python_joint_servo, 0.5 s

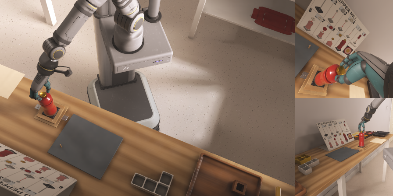R joints 56 12 -8 115 12 16 -13, 274 -407 173, -1 0 -100, 48 -87 -1, 30, tips 13 18 105, 20 60 106, 6 61 106. Torso joints 574. Base. Camera 918 -269 1265, -42 21 -88, 29 95 8
arm.servo_j([0.986, 0.214, -0.147, 2.013, 0.203, 0.282, -0.234])
arm.gripper.move(0.030)
arm.move_thumb(0.013, 0.018, 0.105)
arm.move_index(0.020, 0.060, 0.106)
arm.move_middle(0.006, 0.061, 0.106)
torso.move(0.574)
base.move(0.000, 0.000, 0.000)

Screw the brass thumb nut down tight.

arm.servo_j([1.213, 0.225, 0.047, 1.993, 0.449, 0.326, -0.638])
arm.gripper.move(0.026)
arm.move_thumb(0.013, 0.021, 0.105)
arm.move_index(0.020, 0.058, 0.106)
arm.move_middle(0.006, 0.059, 0.106)
